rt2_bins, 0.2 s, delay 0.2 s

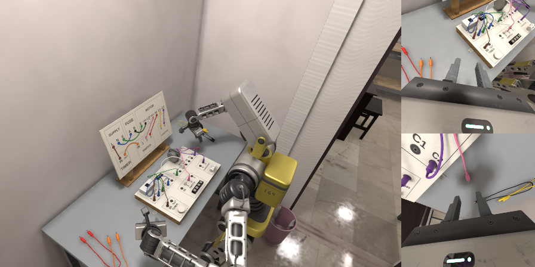R 446 -255 942, -17 -32 -93, 89 -45 -1, 36. L 309 398 1017, 48 -58 -66, -77 -64 0, 36. Base. Camera -43 828 1960, 31 -71 -63, -86 -49 12

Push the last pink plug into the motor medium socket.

0 128 129 118 128 127 129 172 128 128 128 128 128 128 172 128 128 128
